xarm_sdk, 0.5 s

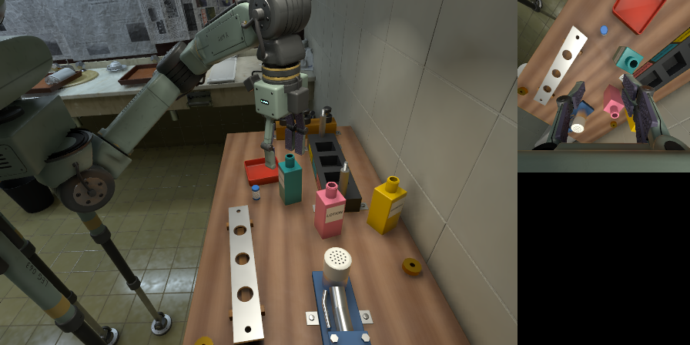R 678 -113 182, 0 0 -100, 82 57 0, 62. Camera 570 -562 482, 10 79 -60, 98 -18 -8
arm.set_servo_cartesian([678.0, -112.8, 182.4, -179.9, -0.3, 124.8])
arm.set_gripper_position(439)

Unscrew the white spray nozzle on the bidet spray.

arm.set_servo_cartesian([699.4, -228.9, 173.6, -180.2, 0.1, 103.3])
